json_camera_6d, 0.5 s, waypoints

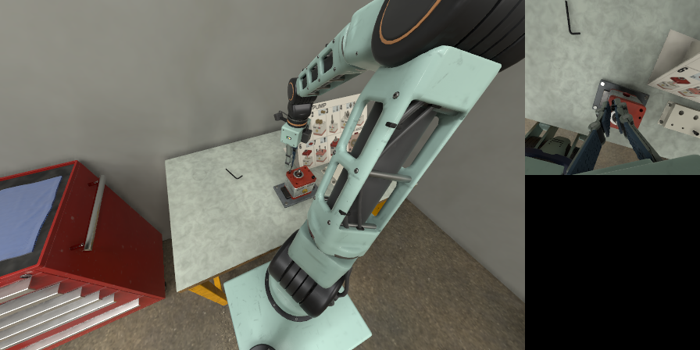R 108 -47 689, 0 65 76, 55 -63 54, 10. Base. Camera 662, 0 -65 -76
{"arm": {"position": [0.108, -0.047, 0.689], "rotation": [-0.832, -0.422, 0.359, 0.554, -0.629, 0.544], "gripper": 0.010}, "base": [0.000, 0.000, 0.000]}

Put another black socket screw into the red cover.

{"arm": {"position": [0.108, -0.032, 0.708], "rotation": [-0.832, -0.422, 0.359, 0.554, -0.630, 0.544], "gripper": 0.000}, "base": [0.000, 0.000, 0.000]}
